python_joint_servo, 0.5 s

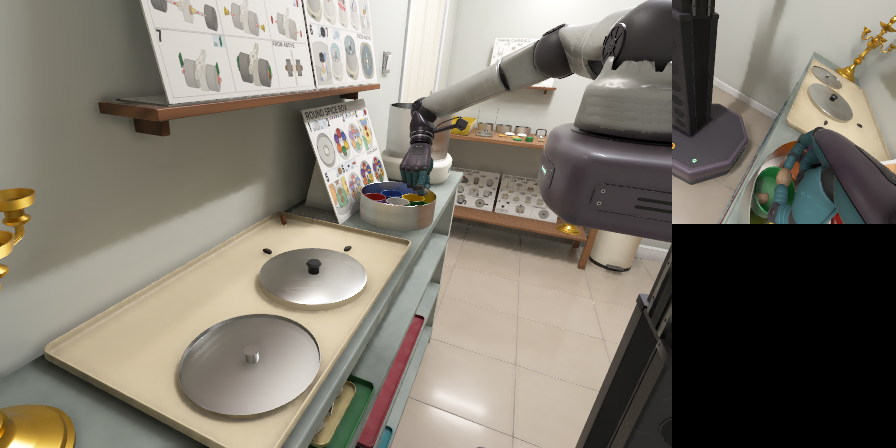R joints 75 89 58 57 -41 89 -118, 385 -351 76, -18 0 -98, -1 100 0, 10, tips 18 29 106, 18 63 108, 7 44 65, -10 42 58, -22 41 53. Torso joints 864. Base. Camera 199 620 400, 38 -84 -40, -90 -43 4
arm.servo_j([1.317, 1.562, 1.008, 0.991, -0.711, 1.557, -2.053])
arm.gripper.move(0.010)
arm.move_thumb(0.018, 0.029, 0.106)
arm.move_index(0.018, 0.063, 0.108)
arm.move_middle(0.007, 0.044, 0.065)
arm.move_ring(-0.010, 0.042, 0.058)
arm.move_little(-0.022, 0.041, 0.053)
torso.move(0.864)
base.move(0.000, 0.000, 0.000)

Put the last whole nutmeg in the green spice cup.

arm.servo_j([1.295, 1.628, 0.997, 0.936, -0.740, 1.534, -2.080])
arm.gripper.move(0.006)
arm.move_thumb(0.017, 0.031, 0.106)
arm.move_index(0.018, 0.060, 0.106)
arm.move_little(-0.021, 0.041, 0.053)
torso.move(0.865)
